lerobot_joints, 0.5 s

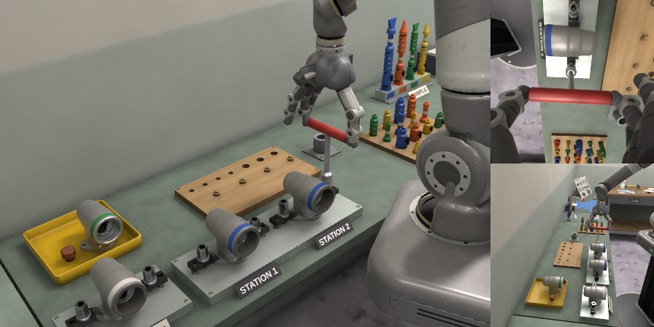R joints 21 6 -20 125 -12 58 -34, 367 -258 1040, 0 0 -100, 91 -41 0, 113, tips 0 -72 176, 30 96 176, 0 64 178, -30 98 175. Torso joints 777. Camera 28 748 1567, 42 -76 -50, -89 -46 -5
{"j1.pos": 20.6, "j2.pos": 6.1, "j3.pos": -20.4, "j4.pos": 125.0, "j5.pos": -12.5, "j6.pos": 57.7, "j7.pos": -34.2, "grip.pos": 74, "thumb_x.pos": 0.0, "thumb_y.pos": -72.1, "thumb_z.pos": 176.0, "index_x.pos": 30.3, "index_y.pos": 95.5, "index_z.pos": 175.7, "middle_x.pos": 0.0, "middle_y.pos": 64.2, "middle_z.pos": 178.0, "ring_x.pos": -30.3, "ring_y.pos": 98.1, "ring_z.pos": 175.3, "t1.pos": 776.7}

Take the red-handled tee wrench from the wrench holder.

{"j1.pos": 17.7, "j2.pos": 5.9, "j3.pos": -23.7, "j4.pos": 125.3, "j5.pos": -12.0, "j6.pos": 57.6, "j7.pos": 8.1, "grip.pos": 64, "thumb_x.pos": 0.0, "thumb_y.pos": -41.1, "thumb_z.pos": 176.3, "index_x.pos": 30.3, "index_y.pos": 95.8, "index_z.pos": 175.6, "middle_x.pos": 0.0, "middle_y.pos": 18.1, "middle_z.pos": 172.1, "ring_x.pos": -30.3, "ring_y.pos": 97.7, "ring_z.pos": 175.5, "t1.pos": 776.8}
